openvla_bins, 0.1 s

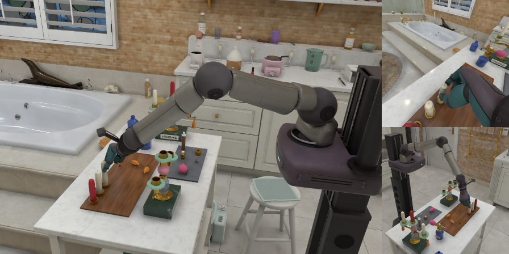R -318 149 1231, -50 82 30, -20 -44 88, 4, tips 15 34 124, 15 63 126, 6 44 69, -10 40 61, -21 39 55. Base. Camera 1602, 4 -90 -44

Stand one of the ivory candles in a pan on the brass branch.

132 116 121 128 120 124 0 128 128 128 128 128 128 128 128 127 128 128 128 128 128 127 128 128 128
